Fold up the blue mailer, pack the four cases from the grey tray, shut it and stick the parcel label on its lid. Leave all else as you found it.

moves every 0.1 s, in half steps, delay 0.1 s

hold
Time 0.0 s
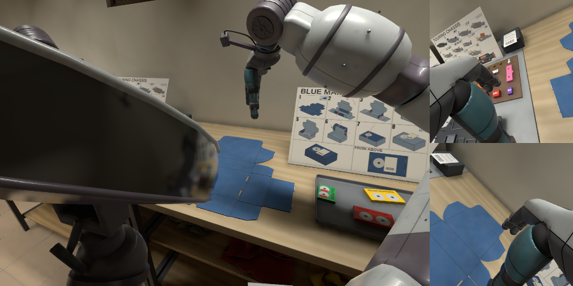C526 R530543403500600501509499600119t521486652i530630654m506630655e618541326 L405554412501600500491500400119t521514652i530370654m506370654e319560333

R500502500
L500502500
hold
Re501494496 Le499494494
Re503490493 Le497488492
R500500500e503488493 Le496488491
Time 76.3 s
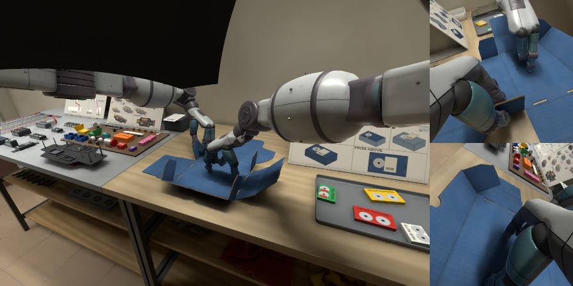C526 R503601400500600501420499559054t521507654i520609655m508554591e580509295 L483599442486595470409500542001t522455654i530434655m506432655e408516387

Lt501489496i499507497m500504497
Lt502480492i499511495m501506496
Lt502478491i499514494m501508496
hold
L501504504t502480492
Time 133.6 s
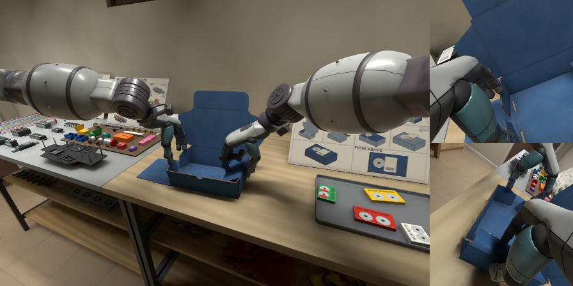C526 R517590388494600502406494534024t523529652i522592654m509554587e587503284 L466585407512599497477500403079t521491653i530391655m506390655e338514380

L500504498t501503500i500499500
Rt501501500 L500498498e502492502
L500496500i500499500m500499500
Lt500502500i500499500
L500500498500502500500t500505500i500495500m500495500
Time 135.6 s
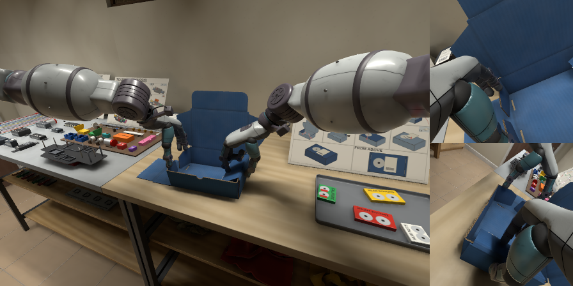C526 R517590388494600502406494534024t523529652i522592654m509554587e587503284 L466586407511599497476500403096t521502654i530385655m506384655e338513380

Rt499501499 L500522500500498500500
L500524500
Lt501492500i500504500m500501500
L498526500500500502500
Lt501492500i500504500m500502500
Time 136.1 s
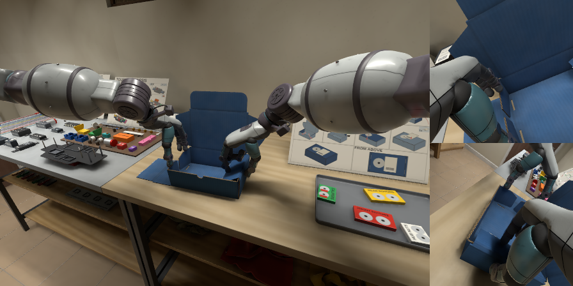C526 R517590388494600502406494534024t522528652i522592654m509554587e587503284 L466586407511599496476498403090t521497654i530389655m506385655e338513380

Rt500501500 L498526500500498500500t501491500i500504500m500504499
Ri499500501
Lt501491500i500505500m500504500
Rt501502501 L500524500t501491500i500506500m500505500
Ri500499500 Lt501492500i500507500m500505500
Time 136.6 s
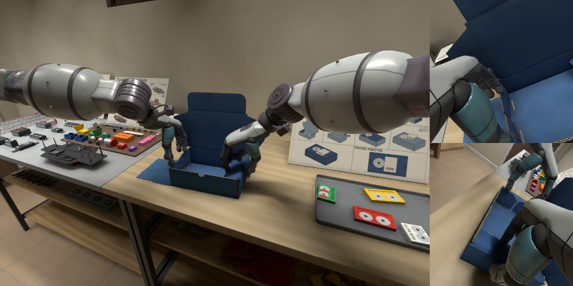C526 R517590388494600502406494534024t522528652i522592655m509554587e587503284 L466587407512599495477498403079t521491653i530392655m506390654e338514380

Lt500491500i500507500m500504500
Lm500503500
Lt500493500i500503500
Ri500499499 Lt500496500i500501500m500500501
Lt500497500m500499500
R501504504500500498500t501503499i500498499 Lt500498500i500499500
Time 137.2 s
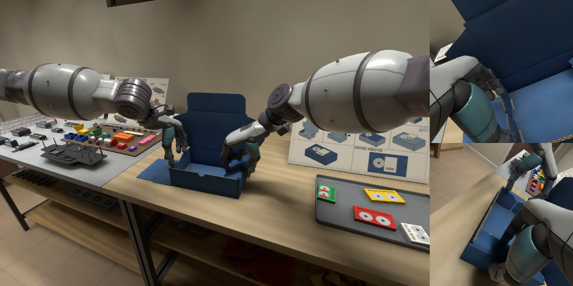C526 R517590388494600502406494534024t523529653i522591654m509554587e587503284 L466587407511599495477497403073t521489653i530397655m506396654e338514380

R497508505496500487500t500503499e494474525 Lt500498500i500498500m500499500
R495512507489500473500t499500500i500500501m499500506 Lt500499500
R493516507488502466500t498503500i500496500m499500504
R495522505487502464500m500501500
R499526504487500464500t499504500
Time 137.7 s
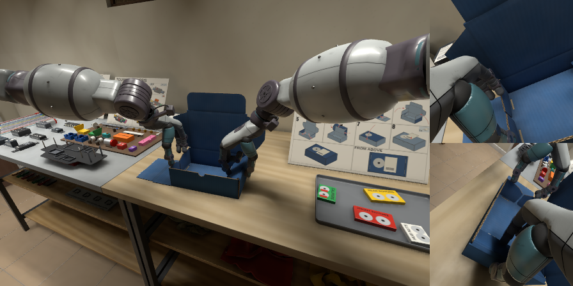C526 R517593388514599495407514535021t522530652i522589654m508554591e583494294 L466587407511599495477498403074t521491653i530397654m506394655e338514380

R503528504488500466500t500506500i500497500m500500498e464466561
R504520501492500477500t501506499i500496500m500500498
R504508501498498490500t500505499i500495500
Rt500505499 Lt500499501
R502502500502498502500t500505499i501495499
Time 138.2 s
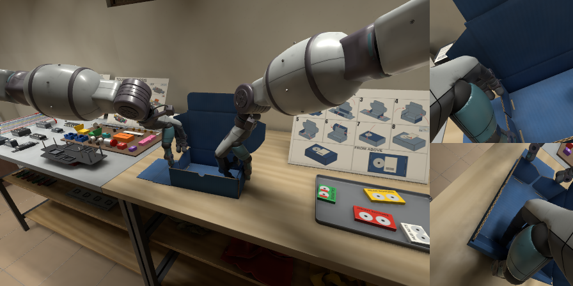C526 R518597388533594489412535533013t522536652i523585654m509555587e579489302 L466587407512599495477498403075t521491653i530397654m506394655e338514380

R502502502t500506500i501493499 Li500497500
R502502502t500506499i501492498m500500499
R502502502502498500500t501507499i501493499
R502504502t501509498i501493499
R502504502t501509498i501493499m500500499
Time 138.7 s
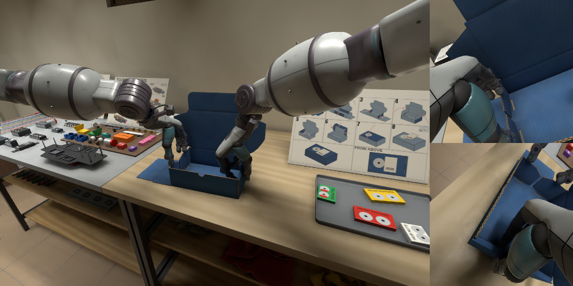C526 R518597387533594491411534532007t522540652i524579653m509555586e579490301 L466587407512599495477498403075t521491653i530396654m506394655e338514380

R502504502502500500500t501510497i501492498
R502504500502498502500t501511497i501492498m500500499
Rt501511497i501493498
R500502502t501511497i501493498m500500499
R500502502502498502500t502512497i501492498
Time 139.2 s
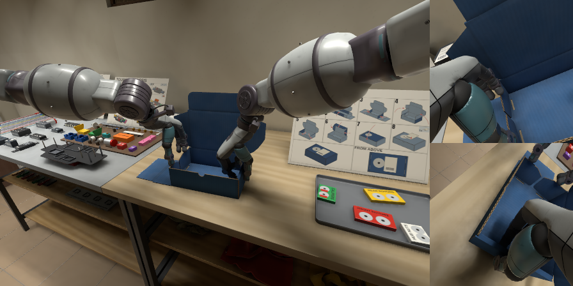C526 R519597387532594493411533532000t522544651i524574653m509554585e580490300 L466587407511599495477498403075t521491653i530396654m506394655e338514380

R502500502503500506500t502513496i501491497m500500499
R502498500504500511500t502514496i502490497m500500499
R504498499503500516500t502515495i502488496
R506496499503500516500t502516495i502488496m500500499
R506494501503502516500t503518494i502488496m500500499
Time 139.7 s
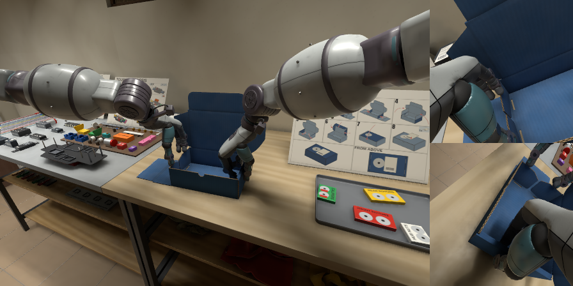C526 R520596387524597496408524532000t522545651i525572652m509555583e583493294 L466587407512599495477498403075t521491653i530396654m506394655e338514380

R506496501503502516500t503519494i502487496
R506498501t503520493i502486495m500499499
R506500501501500506500t503521492i502484494
Rt503521492i503482494
Rt503522491i503481493
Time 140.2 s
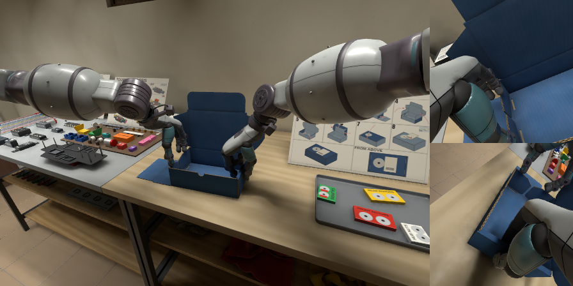C526 R520595387516599498407516533000t522547652i524572653m509556581e585495291 L466587407511599495477498403075t521491653i530396654m506394655e338514380

Rt504523491i504480492m500500499
Rt504525490i504479491
R502502502500500502500
R502502502502500512500t503526489i503476490m500500499e505510485
R504502501504500524500
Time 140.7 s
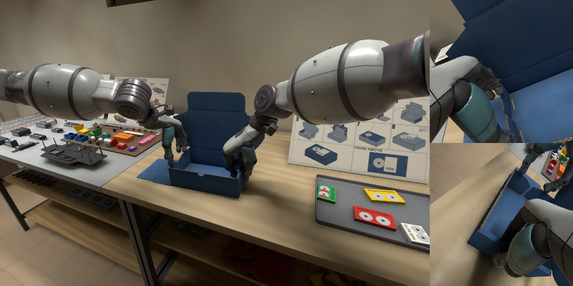C526 R520595387515599498407515533000t523548652i525572653m509556580e585496290 L466587407511599495477498403075t521491653i530396654m506394655e338514380

R505500503508500531500
R504502501508500531500
R503500504508500531500
R503502504508502531500
R501508504504502522500t505527489i504479491m500499499e501532482
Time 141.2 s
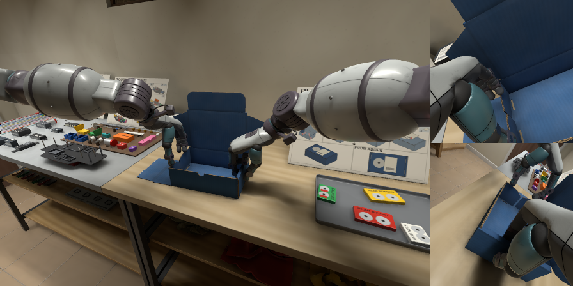C526 R520595387491600504406490532000t522547652i525570653m509557579e588506281 L466587407511599495477498403075t521491653i530396654m506394655e338514380

R498516502
R496518503
R496524503
R496530503
R496536503t502527489i504478490
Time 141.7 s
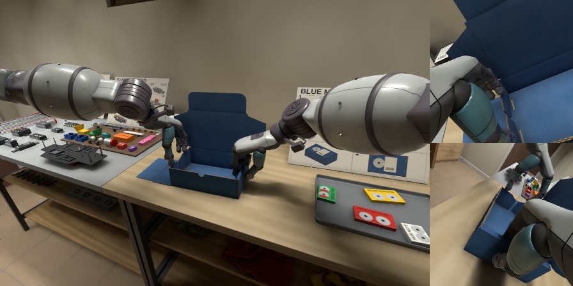C526 R521595387483598507407482533000t523546652i525569653m509557578e588510279 L466587407511599495477498403075t521490653i530395654m506394655e339514380

R496538503
hold
hold
hold
R496544501t501522492i493485493
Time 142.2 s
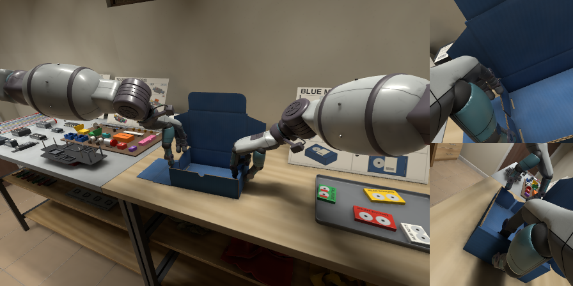C526 R521595387483598508407482533000t524546652i535569654m509557578e588510278 L466587407511599495477498403074t521489653i530394654m506394655e339514380

R496550501t500517494i492490495
R496552501t500514496i494492497
Rt499512497i498495498
Rt500512497i500497499
Rt500511497i500499500
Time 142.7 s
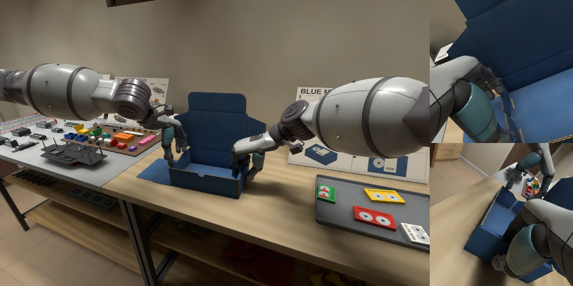C526 R520597387483598508407482533000t523543653i525568653m509557576e587511279 L466587407511599495477497403074t521489653i530393654m506394655e339514380

hold
Rt500510497i499500500
hold
R502546498i500501500
R502550498t500509498
hold
Rt499509498 Lt500501500
R502544498494500501500
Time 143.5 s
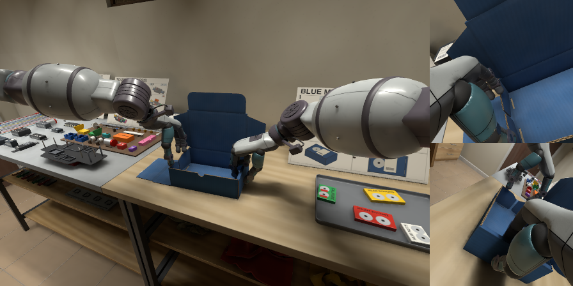C526 R520597387483598508407481532001t523542654i525569653m509557576e587512279 L465587407511599495477497403074t521489653i530394654m506394655e339514380

R504536497t499501500i499504502m500497519
R504528497494500501500m500498521
R502522498494500501500t498499499i499505501m499500522e497500507
R498522500494500499500t499497499i499504500m499504518
R494518503493500497500t500499500i500501500
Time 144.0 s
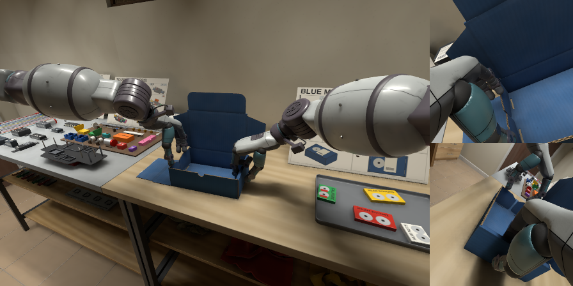C526 R521595387483598508407482533001t521542653i524575655m509552587e588510278 L466587407511599495477498403074t521489653i530394654m506394655e339514380

R494512503493500495500t500497500i500503500m499505514
R494508503493498495500i500502500
R494504501t500495500i499505500m499504510
R496500501493498497500t500498500i499501500
R498494500493500495500t500496500i499503500m500503505
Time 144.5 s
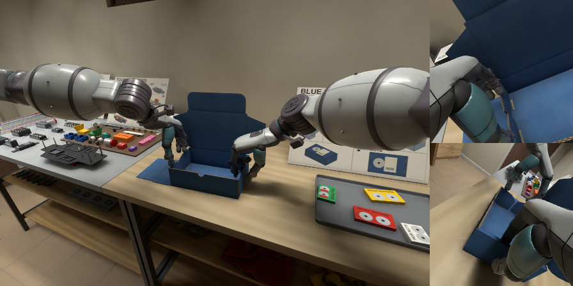C526 R521593387485599507407484533009t521538653i523579655m508555598e589508279 L466587407511599495477498403075t521491653i530396654m506394655e338514380

R498488502495500495500t500499500i500501500
R498484502497500494500t500496500i499504500m500499497
R498486500497500494500t500495500i499505500m500498492
R498494500m500497493
Ri500502500m500498495
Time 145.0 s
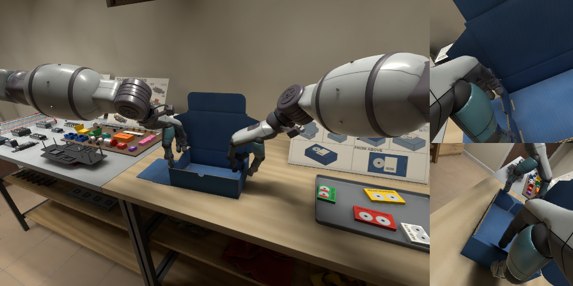C526 R520588387490599504406490533018t521532653i523584655m508556597e589503280 L466587407511599495477498403076t521491653i530396654m506394655e338514380

Rm500499497
hold
hold
hold
R500508502
R501510504
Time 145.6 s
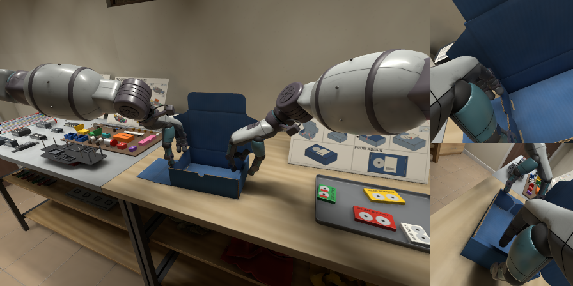C526 R520588387490599504406490533019t521530653i523585655m508555593e589503280 L466587407511599495477498403076t521491653i530396654m506394655e338514380

Re499498504
R500508502
hold
hold
R498492500500500498500i500501500 L498514498
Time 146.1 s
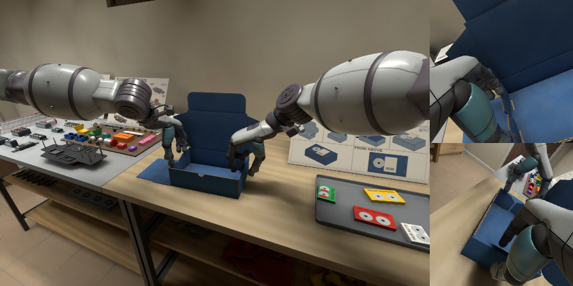C526 R520589387490599503406490533019t521530653i523585655m508555593e589503281 L466587407511599495477498403076t521491653i530396654m506394655e338514380

R498480500497500494500t501499500 L498506498
R498472502497500494500t501495500i499505499 L500498498
R498476500497500494500 L500486500e500488502
R500486498i499504500 L498472498m500499500e496480503
Rt500499500 L495464497500504500500e492476501
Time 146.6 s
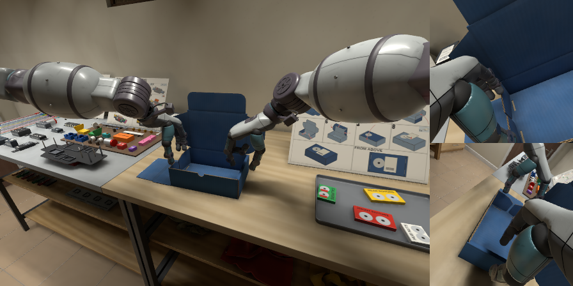C526 R520582387495600502406494534026t522526653i522590654m508555593e589498282 L466583407511599496477499403075t521490653i530394654m506394655e338511381

L495478497502516502500
L496492501504530501500m500501500
L498500500504536501500m500501500
R498504500 L498500500504538501500i500501500
L498500498504538501500
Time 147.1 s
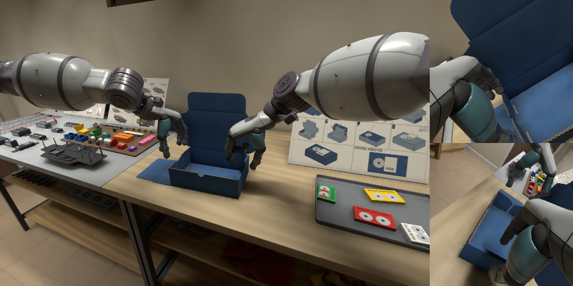C526 R520583387495600502406494534027t522525653i522591655m508555593e589498282 L465579407509600497457501410075t521490653i530394654m506394655e333508380

L498502498504538501500t500499500
L498502498504536501500e481478495
L496502501504536501500m500501500
L498500500504536499500
L496504499504536501500t500499500i500501500
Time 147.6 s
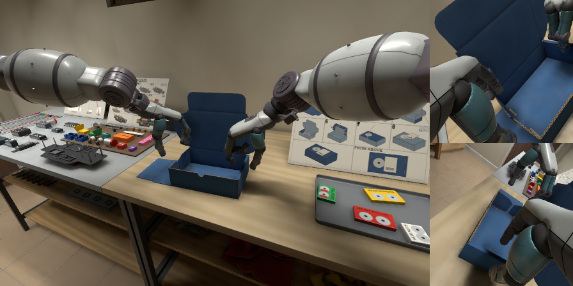C526 R520583387495600502406494534027t522525653i522591655m508555593e589498282 L464579407507600499428505430074t522489653i530395654m506395655e328503378

L496500499504538501500
L495502497504538501500m500501500e492472501
L498500498504538501500t500497500i500503500
L498502498504536501500t500499500i500501500
L496502499504536501500
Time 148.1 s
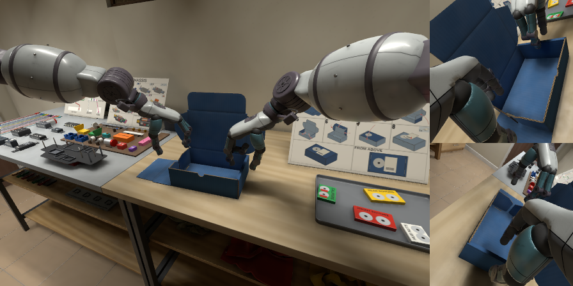C526 R520583387495600502406494534027t522525653i522591655m508555593e589498282 L463578407506600503408507462070t522487653i530397654m506396655e326496378

L496502499504538501500m500501500
L496500499504538501500
L496500499504536501500
L498500498504536501500e510486508
L498500500504538501500t500499500i500501501m500501500
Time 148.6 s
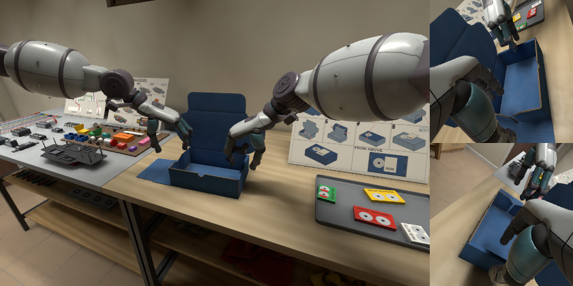C526 R520583387495600502406494534027t522525653i522591655m508555593e589498282 L462578407507600506400507495070t522488653i530397654m506397655e327491380

L496500499504538501500
L496498501504538501500i500501500
L496500499505538503500t500497500i500502500m500501500
L498502498504536501500t500499500i500500499
L498500498502522500500
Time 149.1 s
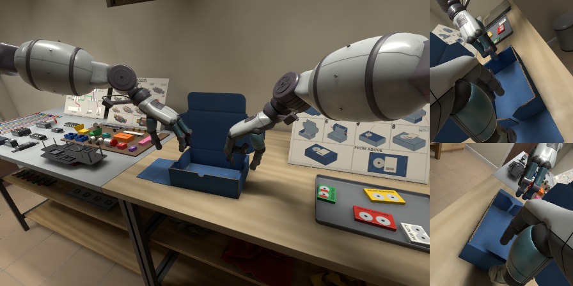C526 R520583387495600502406494534027t522525653i522591655m508555593e589498282 L461578407508599508405505530067t522486653i530399655m506398655e330494381

Li500499500
hold
hold
hold
R500500500
R500498500 L500502500e504492501
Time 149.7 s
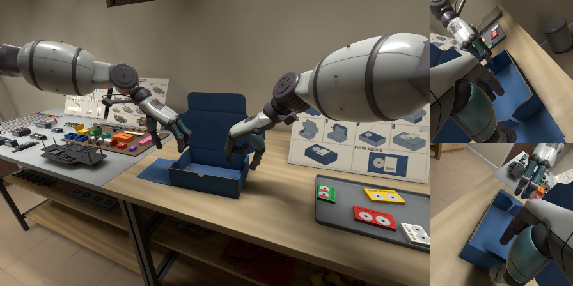C526 R520583387495600502406494534027t522525653i522591655m508555593e589498282 L461578406508599508406505533068t522486653i530398655m506398655e330494381

R500496500 L500504500
hold
L500504498500500502500
L500500500
R500498500
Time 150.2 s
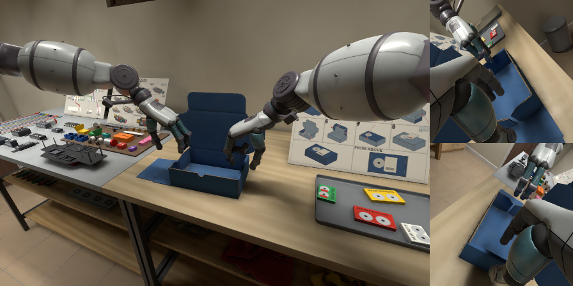C526 R520583387495600502406494534027t522525653i522591655m508555593e589498282 L461578406508599508406505533068t522486653i530398655m506398655e330493381

Rt500498501i500502501m500500501
Rt500489502i501512502m500499514
Rt500476502i500525501m498517541
Rt501473500i504528499m497554556
Rt500473497i507522498m498565542
